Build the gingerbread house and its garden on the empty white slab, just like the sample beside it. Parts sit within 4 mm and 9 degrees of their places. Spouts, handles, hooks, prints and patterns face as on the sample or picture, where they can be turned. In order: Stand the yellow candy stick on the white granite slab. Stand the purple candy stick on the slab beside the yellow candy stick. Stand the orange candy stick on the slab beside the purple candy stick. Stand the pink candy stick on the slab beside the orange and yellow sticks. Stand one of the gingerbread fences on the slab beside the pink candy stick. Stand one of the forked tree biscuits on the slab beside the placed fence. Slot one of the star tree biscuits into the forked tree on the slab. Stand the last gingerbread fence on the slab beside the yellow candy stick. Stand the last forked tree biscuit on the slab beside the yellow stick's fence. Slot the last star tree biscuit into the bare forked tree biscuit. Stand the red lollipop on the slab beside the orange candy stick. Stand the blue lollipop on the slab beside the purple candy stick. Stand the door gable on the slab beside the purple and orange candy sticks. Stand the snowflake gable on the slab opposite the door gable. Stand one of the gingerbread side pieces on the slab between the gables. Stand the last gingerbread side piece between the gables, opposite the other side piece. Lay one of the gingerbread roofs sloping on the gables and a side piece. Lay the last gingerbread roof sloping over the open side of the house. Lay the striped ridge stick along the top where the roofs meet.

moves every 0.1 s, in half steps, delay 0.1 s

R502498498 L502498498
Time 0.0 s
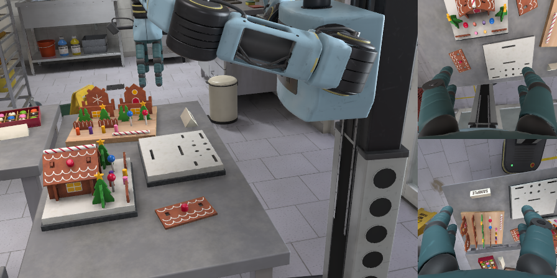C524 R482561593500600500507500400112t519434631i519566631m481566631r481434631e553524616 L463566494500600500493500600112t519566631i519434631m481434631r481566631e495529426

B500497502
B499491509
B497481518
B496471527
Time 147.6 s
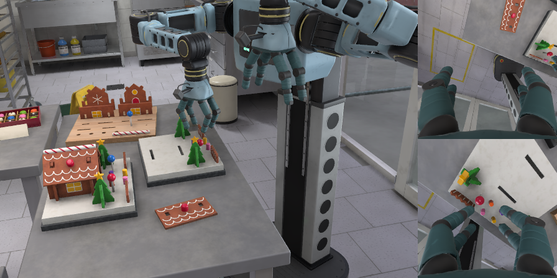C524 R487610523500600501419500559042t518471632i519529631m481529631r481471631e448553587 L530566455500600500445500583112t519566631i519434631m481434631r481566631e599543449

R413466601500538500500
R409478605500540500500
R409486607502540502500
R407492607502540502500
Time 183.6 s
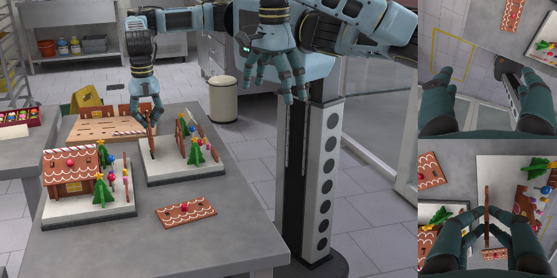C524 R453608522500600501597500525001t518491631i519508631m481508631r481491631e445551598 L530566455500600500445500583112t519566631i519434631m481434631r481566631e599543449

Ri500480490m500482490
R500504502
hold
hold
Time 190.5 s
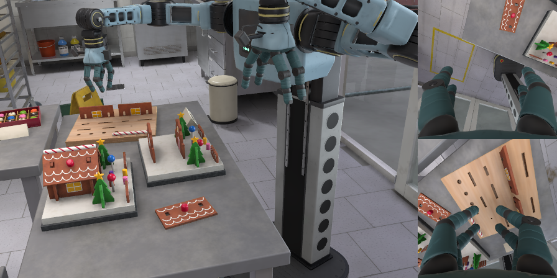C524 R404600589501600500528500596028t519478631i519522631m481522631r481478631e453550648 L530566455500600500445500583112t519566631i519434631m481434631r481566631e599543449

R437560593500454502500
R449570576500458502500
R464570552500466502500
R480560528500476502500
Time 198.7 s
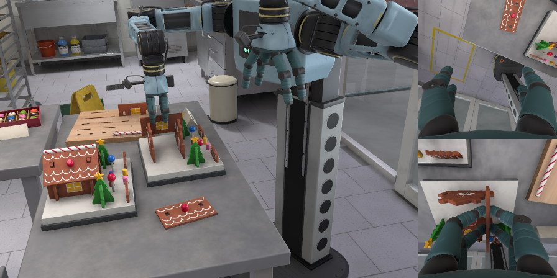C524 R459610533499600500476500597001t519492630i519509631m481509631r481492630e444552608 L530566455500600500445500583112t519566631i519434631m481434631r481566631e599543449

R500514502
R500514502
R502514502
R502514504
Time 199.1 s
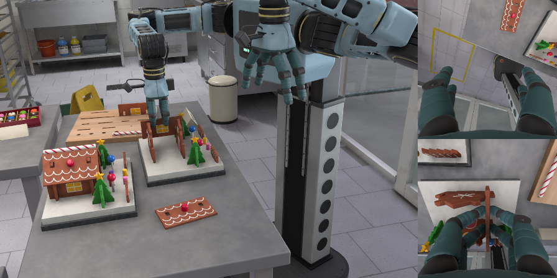C524 R459612533500600500476500597001t519492630i519509631m481509631r481492631e444553607 L530566455500600500445500583112t519566631i519434631m481434631r481566631e599543449

R502514504
R500514502
R500514502
R500514502
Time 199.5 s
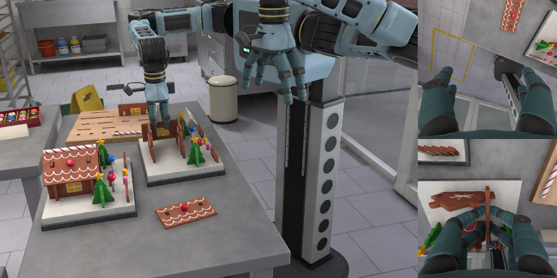C524 R459615533499600500476500597001t519492630i519509631m481509631r481492631e444555608 L530566455500600500445500583112t519566631i519434631m481434631r481566631e599543449

R500514502
R500514502
R502514502
R502514502
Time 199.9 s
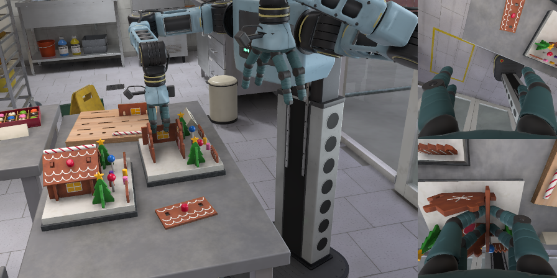C524 R459617533499600500476500597001t519492630i519509631m481509631r481492631e444556607 L530566455500600500445500583112t519566631i519434631m481434631r481566631e599543449

R502514504
R500512504
R500508504
R500504502
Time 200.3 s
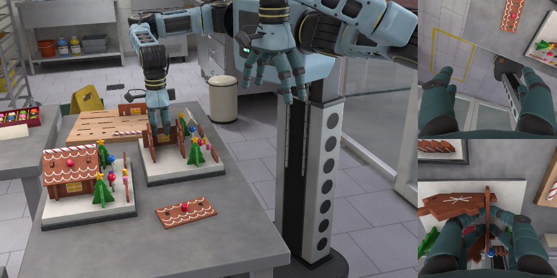C524 R459620533500600500476500597001t519492630i519509631m481509631r481492631e444557607 L530566455500600500445500583112t519566631i519434631m481434631r481566631e599543449

hold
hold
hold
Rt500506498i500490496m500490496r500509496
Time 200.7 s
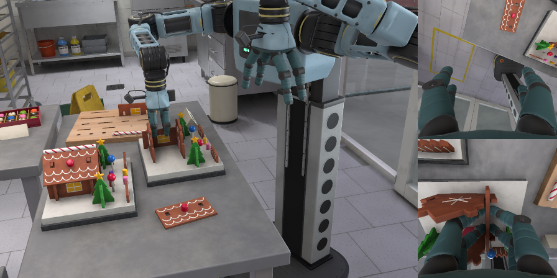C524 R459620533499600500476500597002t519492631i519510631m481509631r481491631e444557607 L530566455500600500445500583112t519566631i519434631m481434631r481566631e599543449

Rt500499500i500499500m500501500r500500501
Rt500498500i500502500m500502500r500498500
Rt500496500i500504500m500504500r500496500
Rt500492500i500508500m500507500r500492500
Ri500507500m500507500r500492500
Ri500504500m500504500r500495500
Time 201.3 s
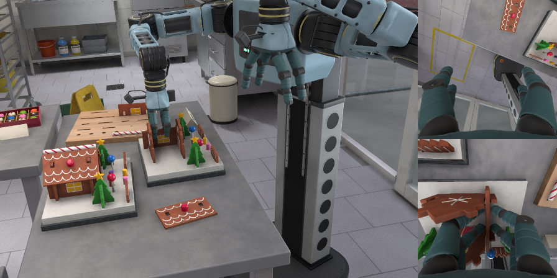C524 R459620533499600500476500597014t519485631i519515631m481515631r481486631e444557607 L530566455500600500445500583112t519566631i519434631m481434631r481566631e599543449

hold
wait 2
R500496502
R500492502
R500484502
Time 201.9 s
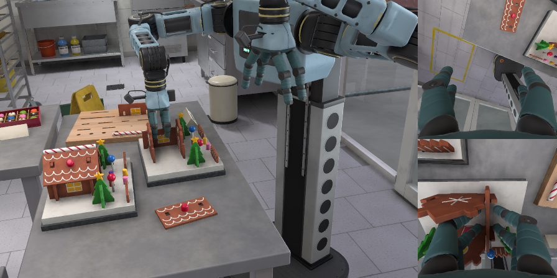C524 R459620533499600500476500597019t519482631i519518631m481517631r481482631e444557607 L530566455500600500445500583112t519566631i519434631m481434631r481566631e599543449

R502472502
R502458502
R502442502
R502440502
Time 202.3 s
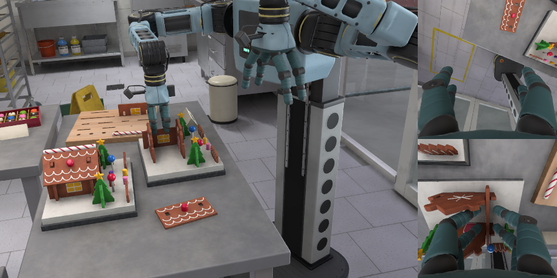C524 R459616533499600500476500597019t519482631i519518631m481517631r481482631e444555607 L530566455500600500445500583112t519566631i519434631m481434631r481566631e599543449

R500450502
R500466502
hold
hold
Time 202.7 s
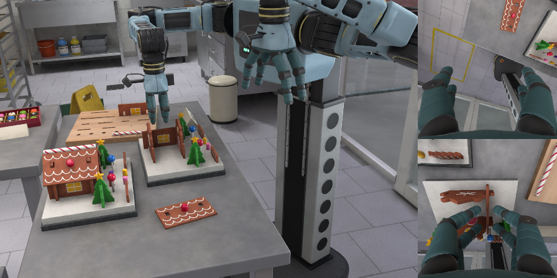C524 R459608533499600500476500597019t519482631i519518631m481517631r481482631e444552608 L530566455500600500445500583112t519566631i519434631m481434631r481566631e599543449

hold
hold
R498488512t500496500i500504500m500504500r500496500e500488506 Le502490500
R492476524
R480468552500502500500m500504500
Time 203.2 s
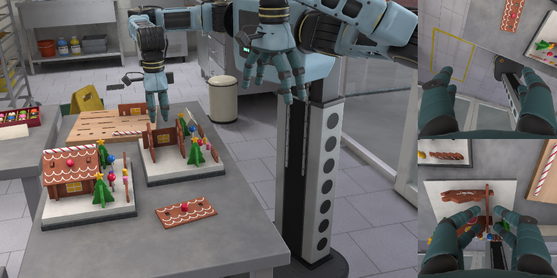C524 R459607533499600500476500597023t519480631i519519631m481519631r481481631e444552608 L530566455500600500445500583112t519566631i519434631m481434631r481566631e599543449

R469470580500504500500
R457474604500506500500
R449480620500506498500
R447488628502506498500
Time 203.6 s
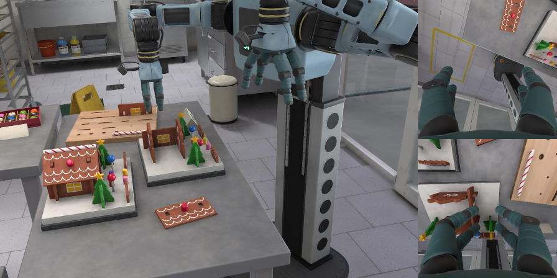C524 R454602545499600500478500597027t519478631i519521631m481522631r481478631e444549619 L530566455500600500445500583112t519566631i519434631m481434631r481566631e600542449

R445494633502506498500
R445500633502508500500
R445506633502508500500
R447510630502508500500
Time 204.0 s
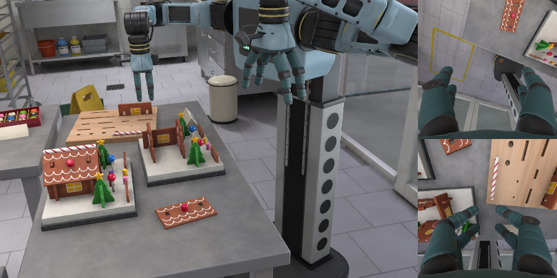C524 R445601566500600500481500598027t519478631i519521631m481522631r481478631e449549640 L530566455500600500445500583112t519566631i519434631m481434631r481566631e600542449

R447514630502506500500
R447518630502506500500
R445524631502506500500
R447530628502506500500
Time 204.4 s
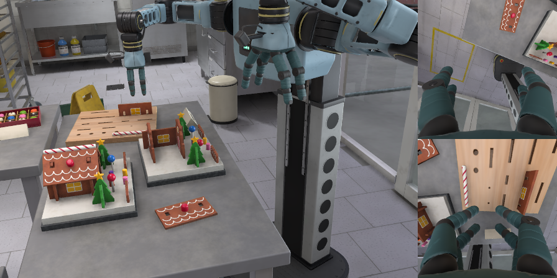C524 R436604587500600500485500599027t519478631i519521631m481522631r481478631e460550657 L530566455500600500445500583112t519566631i519434631m481434631r481566631e600542449

R449538622502506500500
R455550608502506502500
R465560590500506502500
R477558560
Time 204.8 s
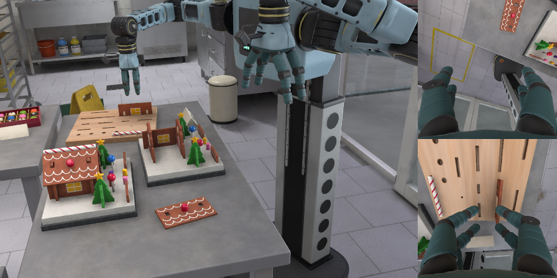C524 R428610606501600500488500599027t519478631i519521631m481522631r481478631e471549667 L530566455500600500445500583112t519566631i519434631m481434631r481566631e600542449

R488548532
R496534512
R502520502
hold
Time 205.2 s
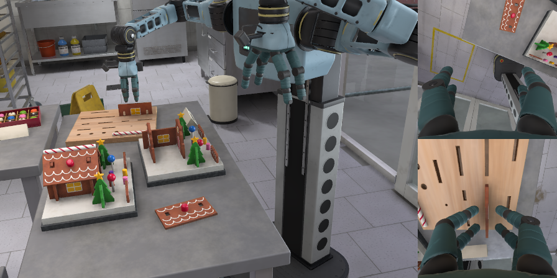C524 R425618612500600500490500599027t519478631i519521631m481522631r481478631e474549669 L530566455500600500445500583112t519566631i519434631m481434631r481566631e599542449

hold
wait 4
R502498498
hold
hold
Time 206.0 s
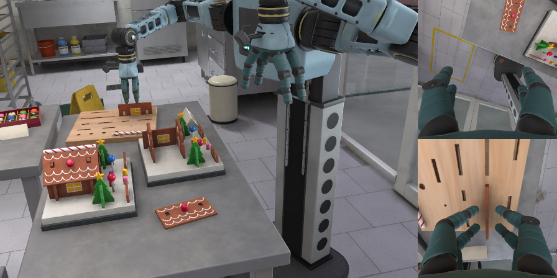C524 R425619612500600500490500599027t519478631i519522631m481522631r481478631e474549669 L530566455500600500445500583112t519566631i519434631m481434631r481566631e599542449

hold
hold
R500510500500502500500t500505500i500495500m500495500r500505500
R500522500
R500534500t500505500i500495500m500495500r500505500
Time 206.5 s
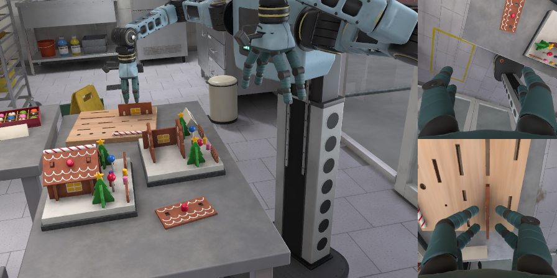C524 R425619611500600500490500599025t519479631i519521631m481521631r481479631e474549669 L530566455500600500445500583112t519566631i519434631m481434631r481566631e599542449

R502540500t500505500i500494500m500495500r500505500
R502534500t500505500i500495500m500495500r500505500
R502524502t500505500i500495500m500495500r500505500
Rt500505500i500494500m500495500r500505500
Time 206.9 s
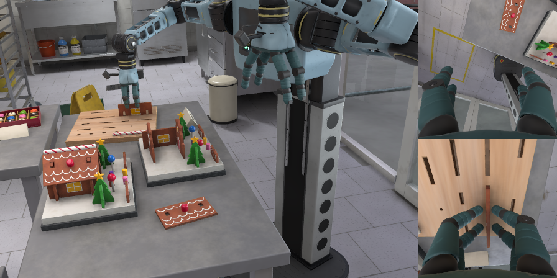C524 R425625611500600500491500600011t519486631i519514631m481515631r481486631e472550668 L530566455500600500445500583112t519566631i519434631m481434631r481566631e599542449

Rt500505500i500495500m500495500r500505500
R502500500t500505500i500494500m500495500r500505500
Rt500499500i500500499m500499500r500503500
Rt500505498i500491496m500492497r500507497
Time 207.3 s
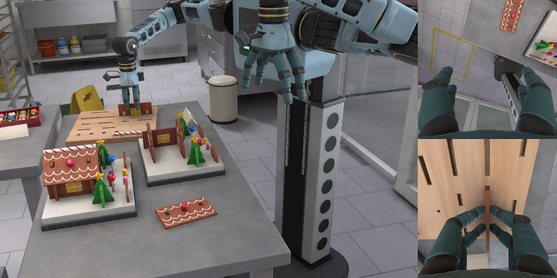C524 R425626611500600500491500600003t519491632i519510632m481510632r481490632e472550668 L530566455500600500445500583112t519566631i519434631m481434631r481566631e599542449

Rt500510495i500484492m500485493r500514493
R502494500t500513493i500479489m500480489r500519489
R502486500m500481490
R502474500t500512494r500518490
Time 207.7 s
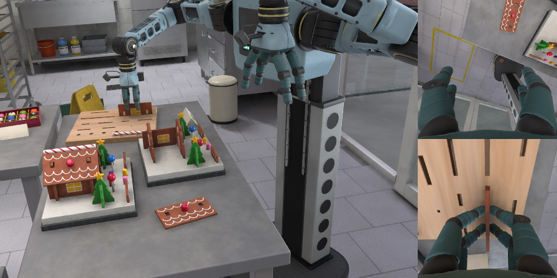C524 R425626611500600500491500600001t519492631i519509631m481509631r481492631e472550668 L530566455500600500445500583112t519566631i519434631m481434631r481566631e599542449

R502462500
R506448490
R512434476
R522422448500498500500
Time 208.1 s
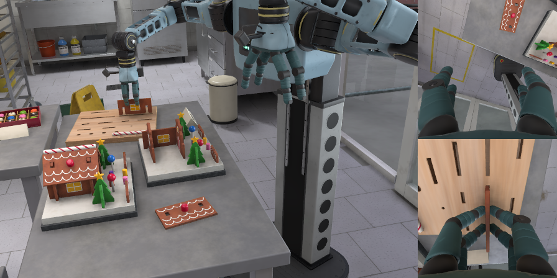C524 R425621611500600500490500600001t519492630i519509631m481509631r481492631e473550669 L530566455500600500445500583112t519566631i519434631m481434631r481566631e599542449

R533416422500496500500
R541420400500494500500
R547426388
R549436380500494498500e429494431 Le500500502
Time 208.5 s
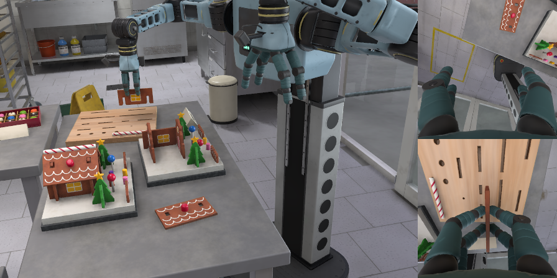C524 R429609600500600500489500599001t519492630i519509631m481509631r481492631e469549666 L530566455500600500445500583112t519566631i519434631m481434631r481566631e599542449

R551442376
R551448374500494500500
R553452374500494500500
R555458371
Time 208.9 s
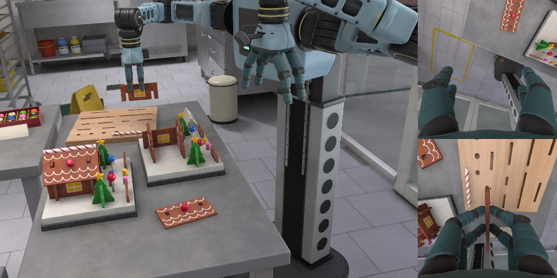C524 R437599580500600501486500599001t519492630i519509631m481509631r481492631e457548654 L530566455500600500445500583112t519566631i519434631m481434631r481566631e599542449

R555464369500496500500
R555470367498496500500e451482370
R555474367498494500500e463478364
R555480367
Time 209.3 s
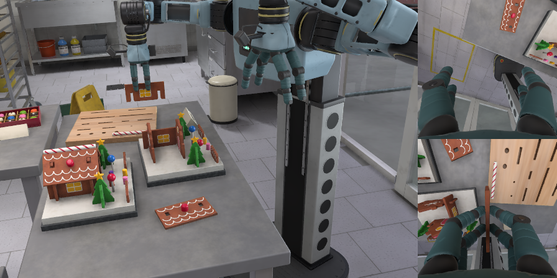C524 R445593559500600501483499599001t519492630i519509631m481509631r481492631e447546634 L530566455500600500445500583112t519566631i519434631m481434631r481566631e600542449

R557488367498494500500
R555494365
R555506365498494500500
R553522370
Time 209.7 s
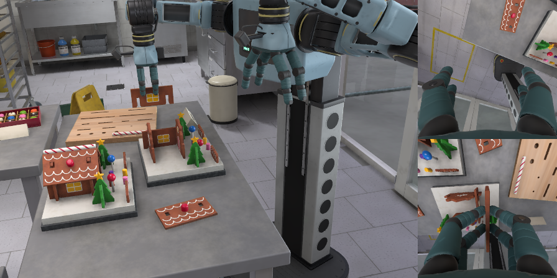C524 R454590537500600501480499598001t519492630i519509631m481509631r481492631e444543612 L530566455500600500445500583112t519566631i519434631m481434631r481566631e599543449

R551540378498494500500
R543562398
R533578422496496500500
R520578454496496500500
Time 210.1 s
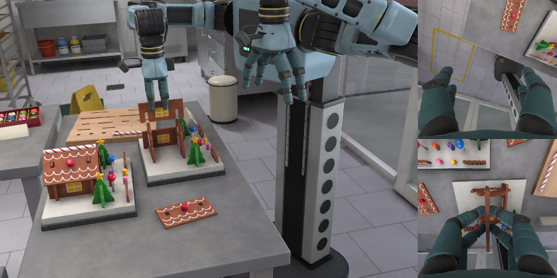C524 R462595517500600502478498597001t519492630i519509631m481509631r481492631e447545591 L530566455500600500445500583112t519566631i519434631m481434631r481566631e599543449

R508566480
R500544496
R500526502
hold
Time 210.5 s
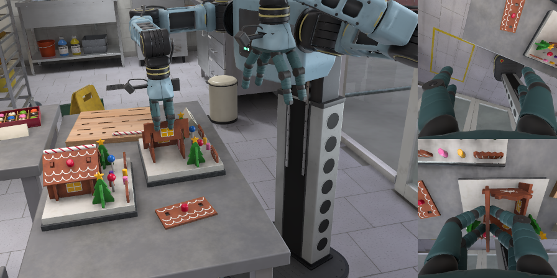C524 R465606510500600501476499597001t519492630i519509631m481509631r481492631e449550585 L530566455500600500445500583112t519566631i519434631m481434631r481566631e599543449

R500506502
R500502502
Rt500511495i500481490
hold
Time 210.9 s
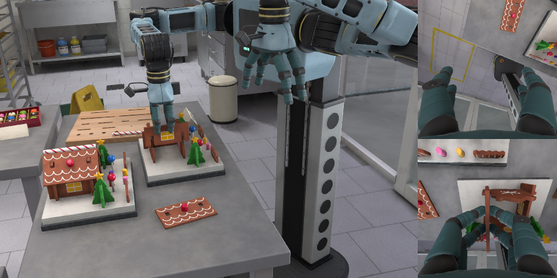C524 R465608510500600501476499597001t519492630i519509631m481509631r481492631e449551585 L530566455500600500445500583112t519566631i519434631m481434631r481566631e599543449

hold
hold
R500498504
R500498506
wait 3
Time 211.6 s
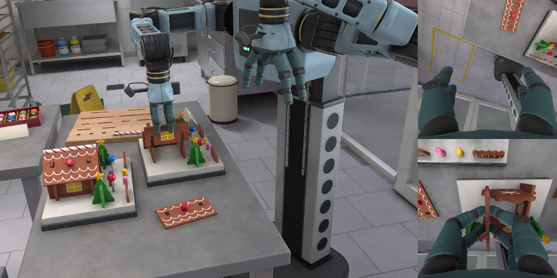C524 R465608511500600501476499597001t519492630i519509631m481509631r481492631e449551585 L530566455500600500445500583112t519566631i519434631m481434631r481566631e599543449

hold
R500500504
R498500508
R498502510
R498506508
R500510506
R500514504m500481489
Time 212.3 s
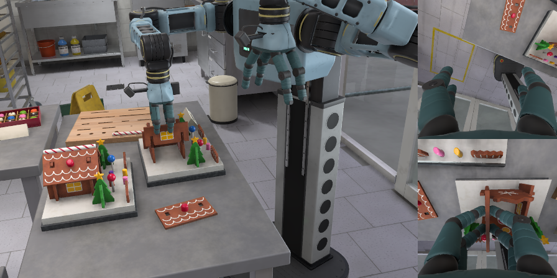C524 R464609511500600500476500597001t519492630i519509631m481509631r481492631e449551586 L530566455500600500445500583112t519566631i519434631m481434631r481566631e599543449

R500514502
R500514502
R502514502
R502514504
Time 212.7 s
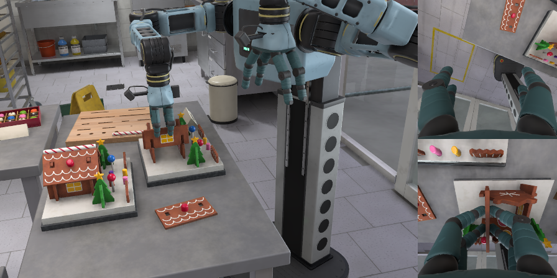C524 R464611511500600501476499597001t519492630i519509631m481509631r481492631e449552586 L530566455500600500445500583112t519566631i519434631m481434631r481566631e599543449

R502514504
R500512504
R500512502
R500512502
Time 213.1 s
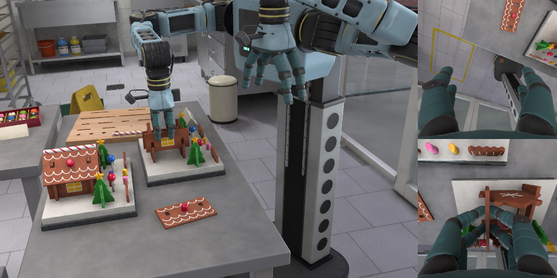C524 R465614511500600501476499597001t519492630i519509631m481509631r481492631e449553586 L530566455500600500445500583112t519566631i519434631m481434631r481566631e599543449

R500514502
R500514504
R500514504
R502514504
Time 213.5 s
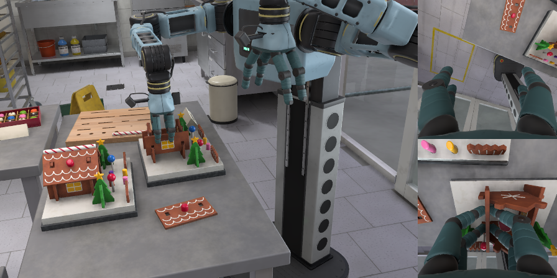C524 R464616511500600501476499597001t519492630i519509631m481509630r481492631e449554586 L530566455500600500445500583112t519566631i519434631m481434631r481566631e599543449

R502514502
R502514502
R500514502
R500512504
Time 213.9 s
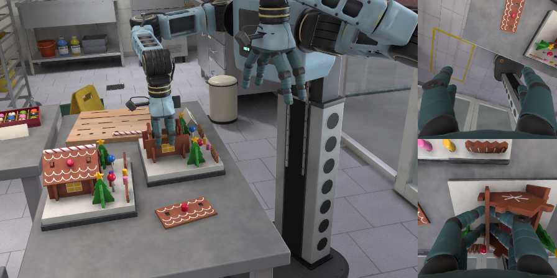C524 R465618511500600501476499597001t519492630i519509631m481509630r481492631e449555586 L530566455500600500445500583112t519566631i519434631m481434631r481566631e599543449

R500510504
hold
hold
hold
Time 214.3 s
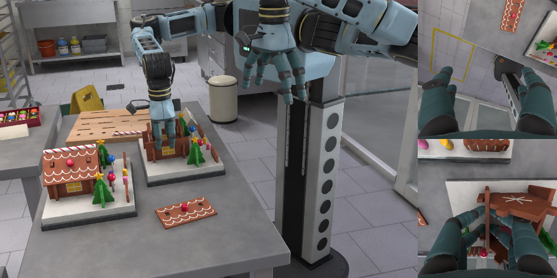C524 R465620511500600501476499597001t519492630i519509631m481509630r481492631e449556586 L530566455500600500445500583112t519566631i519434631m481434631r481566631e599543449

hold
Rt500505498i500490496m500490496r500510496
Rt500501500i500501500m500501500r500501500
Rt500498500i500502500m500502500r500498500
Rt500496500i500504500m500504500r500496500
Rt500492500i500507500m500507500r500492500
Rt500493500i500507500r500492500
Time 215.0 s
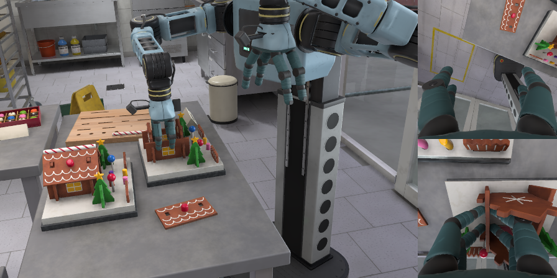C524 R465620512500600501476499597006t519489631i519511631m481511631r481489631e449556586 L530566455500600500445500583112t519566631i519434631m481434631r481566631e599543449

Ri500505500r500495500
Ri500502500
hold
hold
R500496502
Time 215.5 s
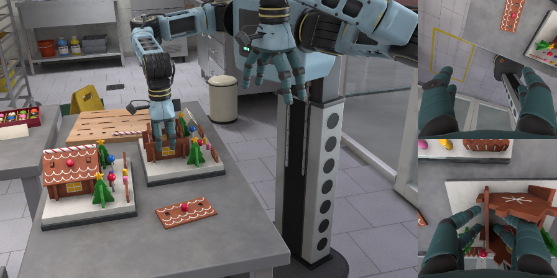C524 R464620512500600501476499597019t519482631i519518631m481518631r481482631e449556586 L530566455500600500445500583112t519566631i519434631m481434631r481566631e599543449

R500492502
R500482502
R502472502
R502456502
R502442502
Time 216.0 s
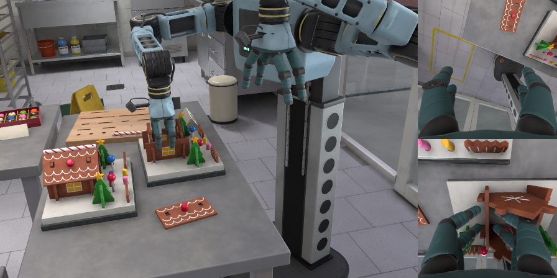C524 R464618511500600500476500597019t519482631i519518631m481518631r481482631e449555586 L530566455500600500445500583112t519566631i519434631m481434631r481566631e599543449

R500430502
R500420502
R500422504
R500428504
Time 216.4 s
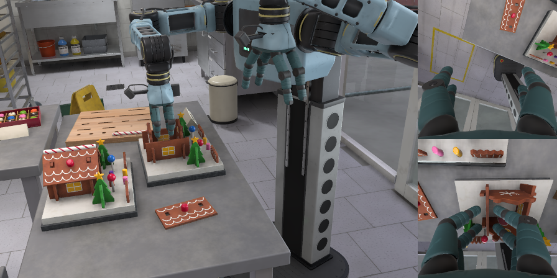C524 R465608511500600500476500597019t519482631i519518631m481518631r481482631e449551586 L530566455500600500445500583112t519566631i519434631m481434631r481566631e599543449

R500446504
R502462502
R502480502
R500490502
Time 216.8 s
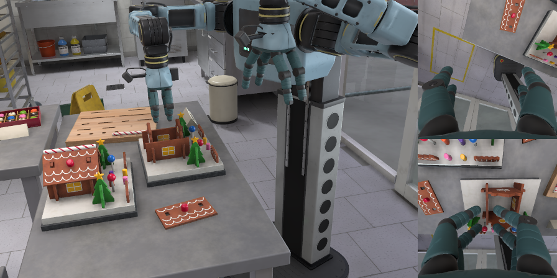C524 R465598511500600500476500597019t519482631i519518631m481518631r481482631e449546586 L530566455500600500445500583112t519566631i519434631m481434631r481566631e599543449

hold
hold
hold
B502504505
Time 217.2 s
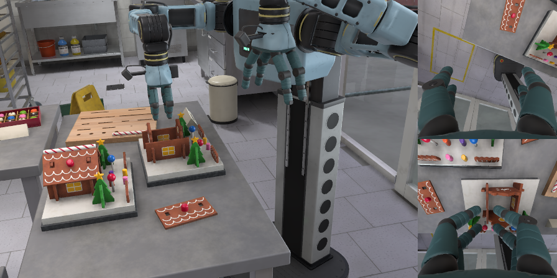C524 R464597511500600501476499597019t519482631i519518631m481518631r481482631e449546586 L530566455500600500445500583112t519566631i519434631m481434631r481566631e599543449

B506515518
B512530536
B517543551
B519550559
